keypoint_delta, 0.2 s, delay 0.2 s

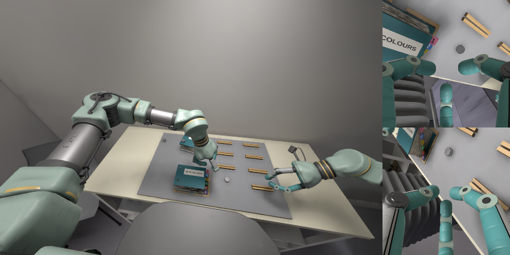R 320 500 244, -76 64 11, 63 77 -9, 15, tips 0 -20 147, 12 7 147, -12 7 147. L 86 495 311, 33 94 -5, 56 -15 82, 33, tips 0 26 133, 21 -12 132, -21 -12 133. Base. Camera 629, 0 67 75, 100 0 0

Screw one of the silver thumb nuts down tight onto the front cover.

R500500500510511498491488501t500513497i490494494m509495495 L622556481413521515440506510t500499499i500500500m500500499
